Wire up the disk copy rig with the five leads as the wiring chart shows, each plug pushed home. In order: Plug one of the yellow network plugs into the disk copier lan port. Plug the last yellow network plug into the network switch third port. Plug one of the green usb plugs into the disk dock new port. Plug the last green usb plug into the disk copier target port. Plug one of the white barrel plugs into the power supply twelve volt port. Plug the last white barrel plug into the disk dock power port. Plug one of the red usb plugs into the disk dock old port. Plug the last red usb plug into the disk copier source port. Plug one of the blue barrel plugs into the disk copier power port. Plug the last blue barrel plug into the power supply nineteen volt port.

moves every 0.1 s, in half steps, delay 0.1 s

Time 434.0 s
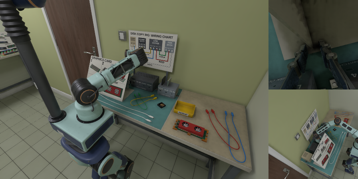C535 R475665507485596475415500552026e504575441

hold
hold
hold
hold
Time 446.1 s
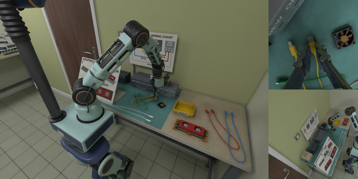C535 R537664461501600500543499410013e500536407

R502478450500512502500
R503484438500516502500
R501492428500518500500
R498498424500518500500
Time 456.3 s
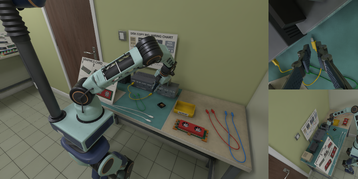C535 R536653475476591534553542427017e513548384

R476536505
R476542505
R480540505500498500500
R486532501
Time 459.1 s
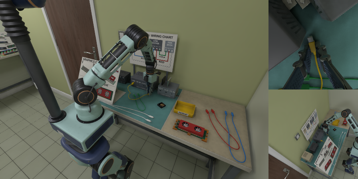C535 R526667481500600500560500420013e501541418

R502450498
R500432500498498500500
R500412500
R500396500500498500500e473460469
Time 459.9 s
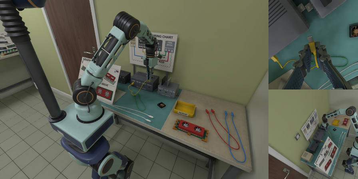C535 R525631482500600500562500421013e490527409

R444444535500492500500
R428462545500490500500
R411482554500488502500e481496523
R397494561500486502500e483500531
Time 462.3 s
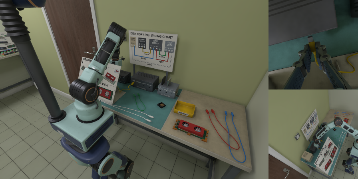C535 R456656522500600500586500449013e474542447

R500510500
hold
hold
hold
R504498500
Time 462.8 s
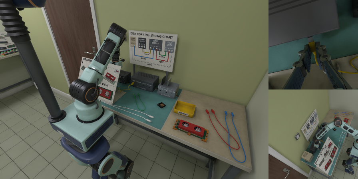C535 R457658522500600500586500449013e474543448

R506496502
R508496506
R508498508
R508500510
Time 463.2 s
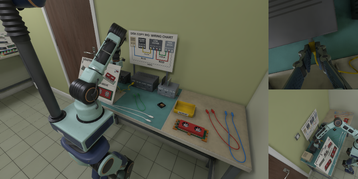C535 R458657523500600501586500449013e474543448

R508500510
R507500512
R511500517
R513500521
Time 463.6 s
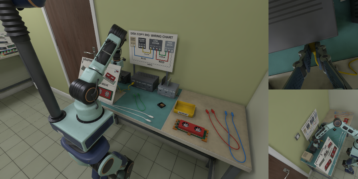C535 R459657525500600500586500449013e475545449

R513500521
R513500523
hold
R507500512
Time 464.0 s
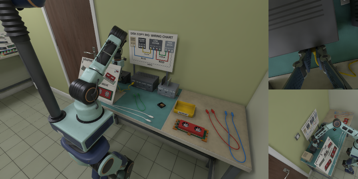C535 R460657527499600498586500449013e475547451

R506500508
R502500502
R498500496
R498500496
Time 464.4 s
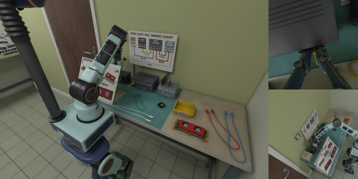C535 R460657527500600500586500449013e475546450

R498500496
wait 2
R500500498498500500513
R500498502
R502498502500500500500
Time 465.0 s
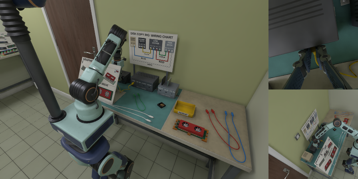C535 R460657527500600500586500449013e475545450

R502498500
R500482496
R496464494e503484484
R498464492500498500500
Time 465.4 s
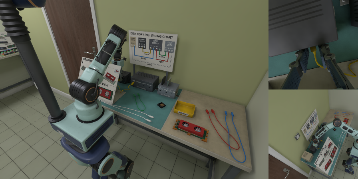C535 R460656527500600500586500449026e474545449

R503474488500496502492
R515480479502490506500
R530482467504484510500
R550482452505478512500
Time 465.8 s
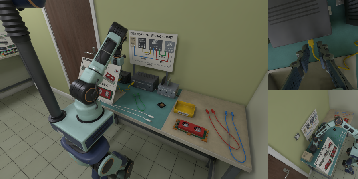C535 R461649524498600501588502452018e477541445

R567486441505470516500
R583498432505462520500e588510422
R594510426505460522500e596530418
R600514425507458524500
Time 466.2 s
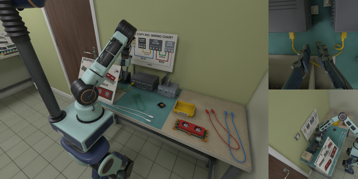C535 R474646511486599504595514473018e490539430

R600514423507458524500
R596514426505458522500
R589514430505460520500
R577512440505466516500e548556456
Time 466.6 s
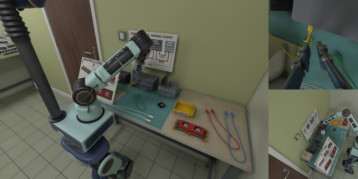C535 R496649495468595502595532504018e508549413

R564508449503472514500
R546506464502480510500
R529506479502488506500
R513504489500494502500
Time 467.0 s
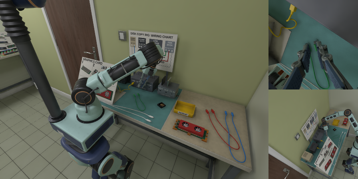C535 R510651484457590498587542525018e516559405

hold
hold
hold
R496506498498500498500
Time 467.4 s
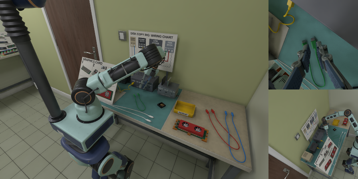C535 R512651483456590497586543527018e517560405

R490516496496498498500
R484528491494494498500
R481538487492494498500
R481542485490494496500
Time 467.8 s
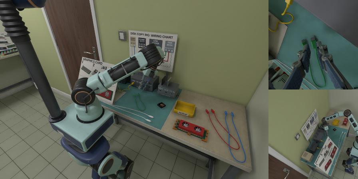C535 R510655481458590494586542528018e517560406

R483542485492494496500
R488534489494496498500
R494526494
R498516500
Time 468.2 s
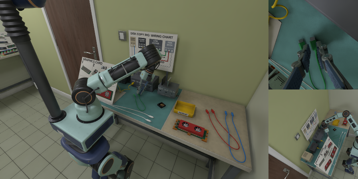C535 R506663478460591487586542528018e517562410

R500510500
R500506500
R500506500500500498500
R498506498505500488500e496484490
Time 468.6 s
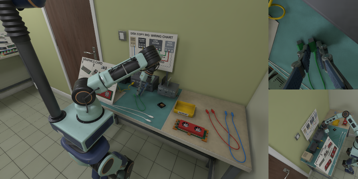C535 R506665478460591487586542528018e517563410

R494506498507500478500
R492506498509500472500
R492506498509500472497
R490506498509500472500
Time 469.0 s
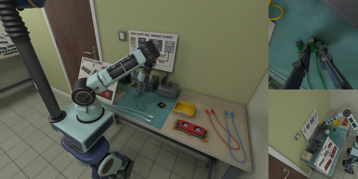C535 R505666478473596491591528530018e514556408

R490506498507498472497
R490506498507498474500
R490506498507500476500
R492504498505500486500
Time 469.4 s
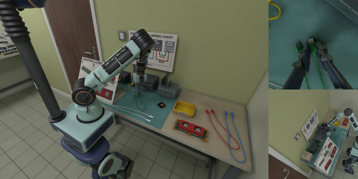C535 R504667477494600498595506531016e506544409

R494502500
hold
R498502500500500502492
R498502500500500500492
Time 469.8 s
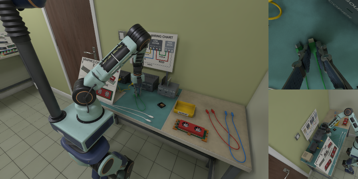C535 R503667477501600500595499532016e503540410

R498502500500500500492
hold
hold
hold
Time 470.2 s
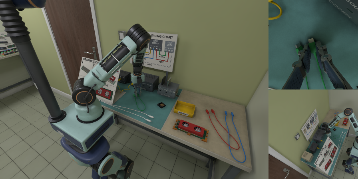C535 R503667477501600500595499532015e503540410

R498488500
R500474500500502500500
R508456500500508498500e491480482
R516446499500514498500
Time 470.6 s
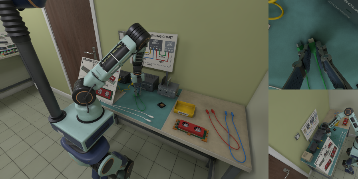C535 R502664477501600500595499531015e502539409

R532444492500524500500
R551446486500534500500
R575460480500546498500
R591476476500556496500
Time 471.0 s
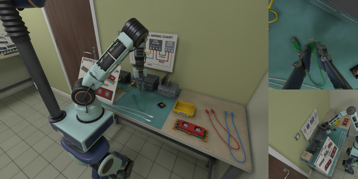C535 R509653476502600500599498514015e499533403

R601492475500560496500e513510489
R601502479500558496500
R593514486500552498500
R574520498500540496500
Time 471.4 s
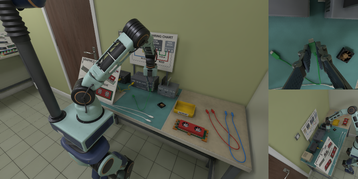C535 R530650471504600499596496471015e501535401

R552524506500528496500
R533524512500518496500
R520520511
R510516510500502498500
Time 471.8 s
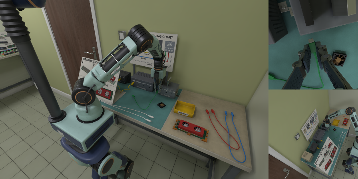C535 R542655471505600498586495450015e505540405

hold
hold
R500500500502500500500
hold
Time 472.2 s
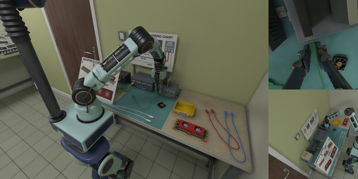C535 R544657473505600498586494449015e506542407

hold
R500500502
R504502502
R508502504500500502500
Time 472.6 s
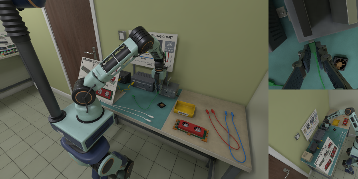C535 R544657473505600498586495449015e506542406

R508502506
R508500508
R508500510
R508500510
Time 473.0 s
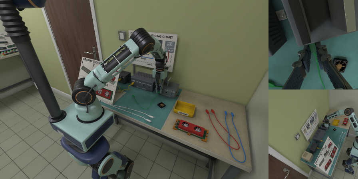C535 R545657474504600498586496449015e507544407

R506500510
R506500510
hold
hold
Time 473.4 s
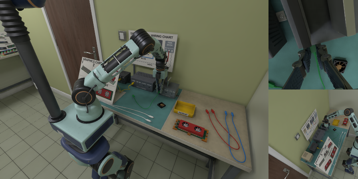C535 R546657475504600497586495449015e508545408

R507500514
R511500521
R513500523
hold
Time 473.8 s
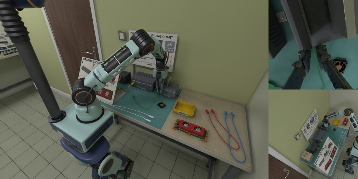C535 R546657475504600497586495449015e508546409

R502500506
R496500498
R496500496
hold
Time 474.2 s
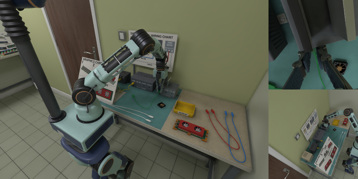C535 R547657476505600498586495449015e507545409

hold
hold
hold
R498500500500500500513
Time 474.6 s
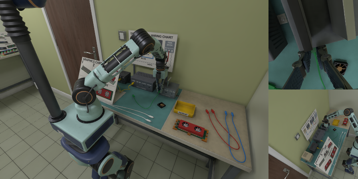C535 R547657476505600499586495449015e507545408

R500500504
hold
R502498500
R500480496e500494490
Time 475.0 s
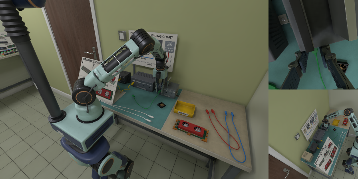C535 R546657476505600499586495449028e507545409

R496464494
R492466494500498500500
R488476495500494502496
R474480497500488504500
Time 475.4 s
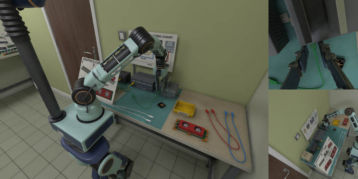C535 R546651475505600499586495449028e506542406

R456480498500480504500
R432482501500470504500
R412490506500462506500
R395500509500454508500e488484489
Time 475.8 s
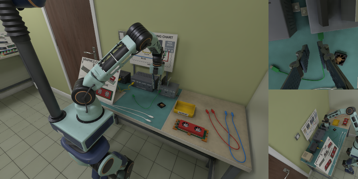C535 R536647475502600499593497463024e503537404

R385508513500450510500
R385512513499448512500
R387512515500450510500
R403512511500458508500
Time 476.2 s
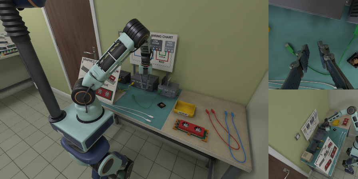C535 R513648477497600499600503498024e500534403

R424510508500466508500e504508510
R446506507500476508500e508512506
R466504504500484504500e506508504
R484502501e502502502
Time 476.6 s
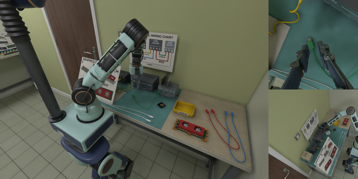C535 R496650479492600497597508524024e500535406

R496502500500498502500
R500500500
hold
R500500498
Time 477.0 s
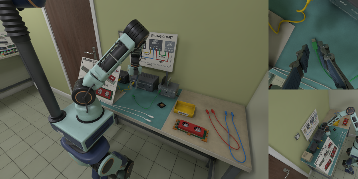C535 R493651479491600497596509528024e500535406

R500506496502502502500
R500516492504502504500
R501528484506502506500
R501538480510502508500
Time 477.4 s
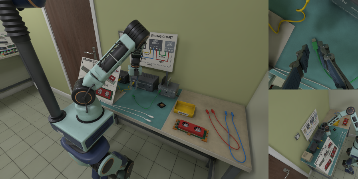C535 R493652478490599499596510527024e501536405

R503542478510502510500
R503542480508502510500
R501536488506502506500
R500528494
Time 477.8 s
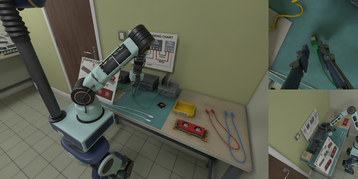C535 R494661474483598505595515526024e506540399

R500518496
R500512498
hold
hold
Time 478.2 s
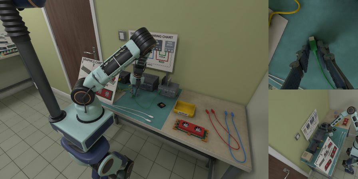C535 R494665473482598506595516526024e508542399

R500500500500500500491
hold
hold
hold
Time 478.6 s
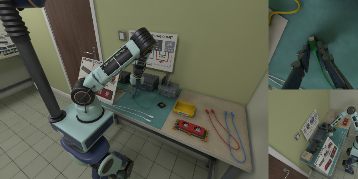C535 R494666473482598506595516526016e508542400

R500500502500500500497
hold
R500500500500500500496
R500500498500500500508
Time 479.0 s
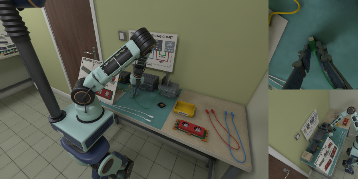C535 R494666473482598506595516526016e508542400

hold
R498502500502500492500
R496506500505500484500
R496510500505500478500
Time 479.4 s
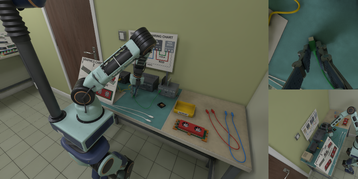C535 R494666473484598507596514526016e507541400

R496512502505498482500
R496510502502498490500
R498506502
R500506502498500500490
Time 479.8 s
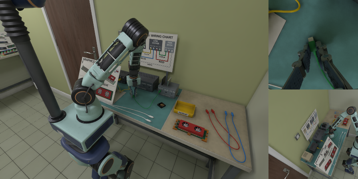C535 R493667473497599511596500527016e499534404

hold
hold
hold
hold
